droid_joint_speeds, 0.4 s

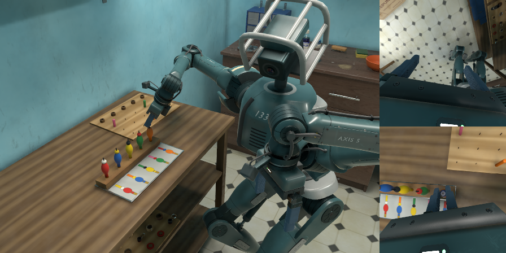R joints 115 74 -107 136 -110 92 94, 397 -327 119, 42 -28 -87, -56 -83 0, 15. L joints 25 127 1 117 133 -98 22, 270 379 281, 0 0 -100, 0 -100 0, 110. Torso joints 243. Base. Camera 611 828 822, -27 -80 -53, -94 33 -2

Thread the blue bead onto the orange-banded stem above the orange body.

[-0.05, 0.00, -0.02, 0.01, -0.06, -0.03, 0.02, 1.00, 0.00, 0.00, 0.00, 0.00, 0.00, 0.00, 0.00, 0.00, 0.000, 0.000, 0.000, 0.000]
